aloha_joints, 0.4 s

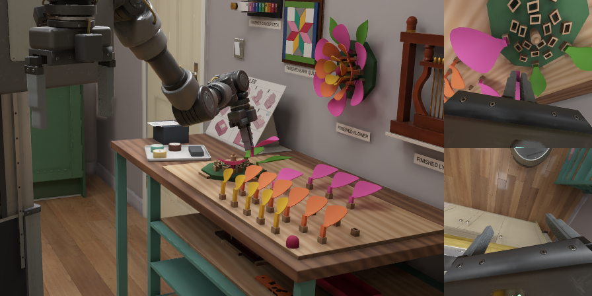R joints 124 36 -118 108 -75 24 159, 504 -278 1261, 0 0 -100, 0 100 0, 110. L joints 9 36 108 68 -12 -102 -84, 88 818 956, 28 5 -96, -15 99 1, 10. Torso joints 927. Base. Camera 1203 -893 1432, -57 79 -23, 81 59 2
[0.152, 0.631, 1.882, 1.187, -0.217, -1.783, -1.468, 0.09, 2.165, 0.621, -2.054, 1.888, -1.311, 0.415, 2.775, 1.00, 0.927, 0.000, 0.000, 0.000]

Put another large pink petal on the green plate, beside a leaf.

[0.074, 0.684, 1.901, 0.987, -0.246, -1.682, -1.533, 0.08, 2.165, 0.621, -2.054, 1.888, -1.311, 0.414, 2.776, 1.00, 0.927, 0.000, 0.000, 0.000]
